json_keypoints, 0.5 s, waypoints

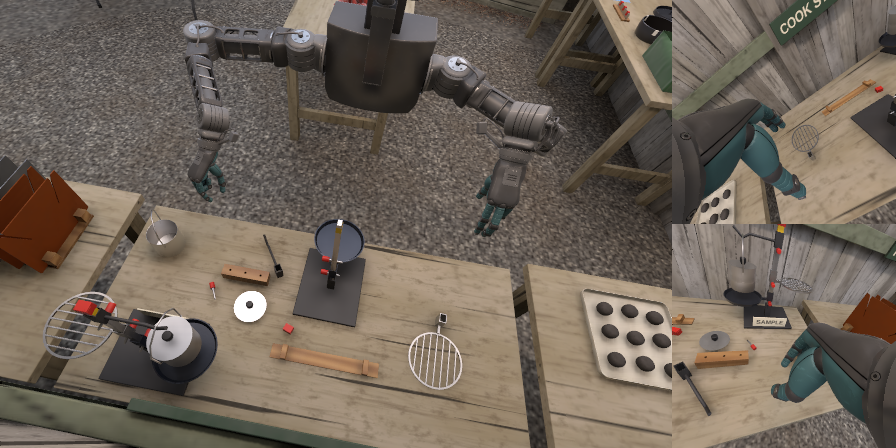R 526 -399 210, 15 28 -95, 87 -49 0, 19, tips 15 23 125, 15 71 126, 7 44 74, -10 40 66. L 561 327 411, 1 -1 -100, -100 1 -1, 94, tips 15 8 124, 23 -100 125, 6 -102 125, -10 -40 67. Base. Camera 1090 31 1063, -54 -5 -84, -19 98 7
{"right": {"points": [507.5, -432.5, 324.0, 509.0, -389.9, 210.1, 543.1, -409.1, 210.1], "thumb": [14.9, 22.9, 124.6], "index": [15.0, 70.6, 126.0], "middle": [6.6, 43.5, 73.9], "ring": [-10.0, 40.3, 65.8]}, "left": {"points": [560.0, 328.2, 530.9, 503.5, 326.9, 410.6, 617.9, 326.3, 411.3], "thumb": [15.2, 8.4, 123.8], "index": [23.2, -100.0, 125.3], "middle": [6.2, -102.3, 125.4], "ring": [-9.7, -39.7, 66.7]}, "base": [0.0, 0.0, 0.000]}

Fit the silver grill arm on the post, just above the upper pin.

{"right": {"points": [506.8, -433.2, 324.3, 508.2, -390.3, 210.5, 542.7, -409.8, 210.5], "thumb": [14.7, 23.1, 124.6], "index": [15.0, 70.3, 126.0], "middle": [6.5, 43.6, 74.1], "ring": [-10.0, 40.2, 65.3]}, "left": {"points": [600.0, 373.3, 437.3, 572.7, 351.5, 317.3, 642.1, 349.1, 322.2], "thumb": [15.0, -15.9, 124.6], "index": [24.0, -81.8, 125.4], "middle": [6.1, -77.7, 125.4], "ring": [-9.7, -39.7, 66.6]}}
